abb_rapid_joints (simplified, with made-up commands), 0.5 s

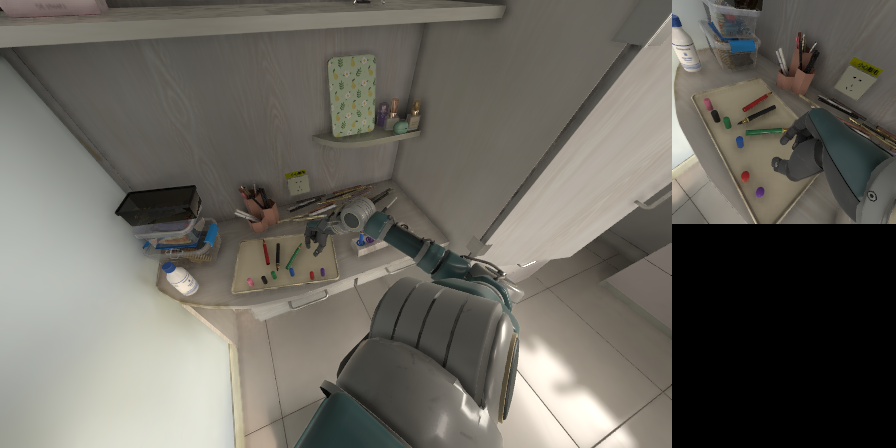R joints -25 46 25 114 61 -58 20, 415 -361 78, 7 37 -93, 98 -21 -1, 11, tips 15 28 125, 15 66 125, 6 43 74, -10 40 66, -22 39 60. Torso joints 686. Base. Head -53 47. Camera 98 -69 657, 41 -54 -74, -80 -60 0
MoveAbsJ [-25.4,46.1,24.6,114.3,60.8,-58.2,19.6], v10, fine, tool0;
g_MoveTo 11.4;
Set_thumb [15.1,28.3,124.7];
Set_index [15.0,66.1,125.2];
Set_middle [6.1,43.4,73.7];
Set_ring [-10.2,40.1,66.0];
Set_little [-21.8,39.4,59.6];
Set_torso [686.3];
Set_base [0.0,0.0,0.0];
Set_head [-52.9,47.2];

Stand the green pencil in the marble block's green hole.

MoveAbsJ [1.5,52.7,1.3,89.6,81.3,-61.8,-15.3], v300, fine, tool0;
g_MoveTo 11.6;
Set_thumb [15.3,28.3,124.7];
Set_index [14.7,65.9,125.1];
Set_middle [6.2,43.1,73.5];
Set_ring [-10.3,40.0,65.5];
Set_little [-21.5,39.4,59.7];
